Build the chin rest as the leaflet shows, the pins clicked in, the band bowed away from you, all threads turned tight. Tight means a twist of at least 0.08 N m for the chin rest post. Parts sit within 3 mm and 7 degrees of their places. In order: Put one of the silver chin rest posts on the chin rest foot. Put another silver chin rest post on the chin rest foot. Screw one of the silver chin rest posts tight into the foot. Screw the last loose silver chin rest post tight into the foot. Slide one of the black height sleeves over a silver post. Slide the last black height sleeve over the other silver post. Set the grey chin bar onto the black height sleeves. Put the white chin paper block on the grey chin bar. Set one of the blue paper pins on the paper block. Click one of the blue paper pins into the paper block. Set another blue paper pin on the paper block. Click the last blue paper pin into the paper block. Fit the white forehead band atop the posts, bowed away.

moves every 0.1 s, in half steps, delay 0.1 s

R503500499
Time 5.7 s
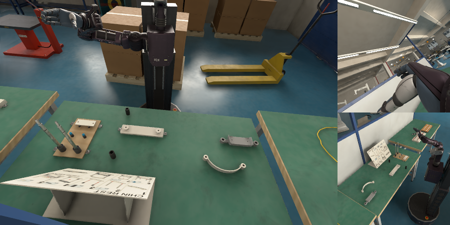C547 R398551413515499401411456487080t513490603i518589604m503590605r489590602l476588586e375594505

R503498499499500502500
R504496493499500506500
R505494485500500518500
R508492475499498529500e501510480
R513490464500498542500e497520474
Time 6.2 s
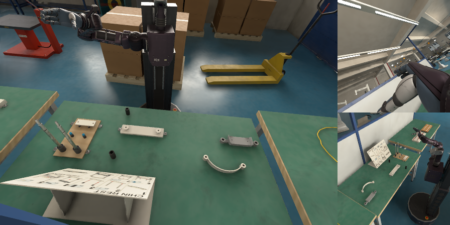C547 R398551412515499401413452487080t513490603i518589604m503590605r489590602l476588586e375594504

R518488453497500556500e501518462
R525490443496504572500e500518458
R534496434495506587500e502518450
R547504427496510600500
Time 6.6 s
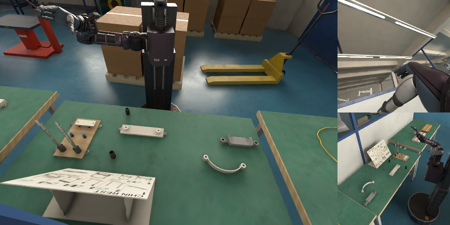C547 R400549404514503401435425488080t513490603i518589604m503590605r489590602l476588586e375598497

R560516418495514615500
R574530412492518630500
R587546404489520646500
R599562402482522660500
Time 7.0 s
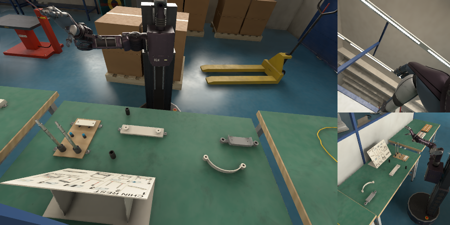C547 R410552388501506400504400494080t513490603i518589604m503590605r489590602l476588586e377603484

R609582400478520672500
R611600405472516680500
R604616410469508692500e539458430
R585632417469500696500e545464431
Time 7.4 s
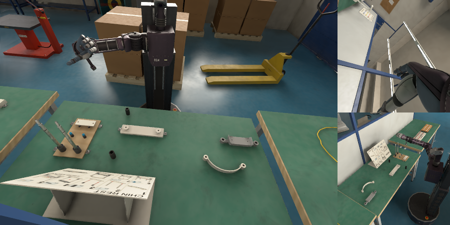C547 R430566369491485402591460498080t513490603i518589604m503590605r489590602l476588586e383602468

R560646418472496704500e552462430
R528640429472486702500e554460435
R492620443480478695500e553456446
R456598454492476685500e554450453
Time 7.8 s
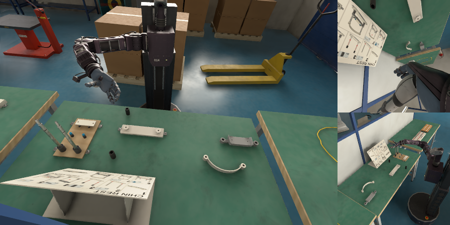C547 R443592353527474407561579496080t513490603i518589604m503590605r489590602l476588586e393595455

R426570464503478677500e555446460
R402542472513484669500e557446465
R392510485519492652500e556444472
R392480494523500631500
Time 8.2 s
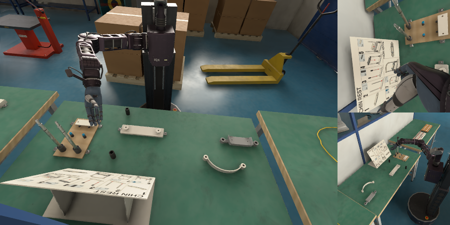C547 R431610345546524415448586496080t513490603i518589604m503590605r489590602l476588586e403585447

R400454505522506609500
R415442510520510592500
R431440513516510572500
R452450512512510553500
